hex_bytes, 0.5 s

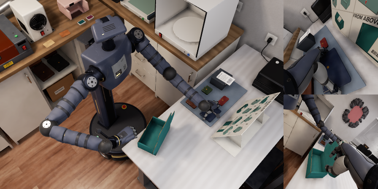R -79 1365 664, 31 91 28, 68 -42 59, 17, tips 15 24 125, 15 69 125, 6 43 75, -10 40 66, -22 39 59. L 461 1605 942, 1 100 0, -73 1 -69, 96, tips 15 27 115, 21 -120 115, 4 -122 115, -13 -120 113, -28 -111 97. Base. Camera 2418, -1 82 57, 100 1 0

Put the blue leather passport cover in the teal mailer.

800800800800800800D278008008008008008008008008008008008008008008008027FF78A80D7F19C100080579982980282A81E7FF81581780780380A802810807800800800
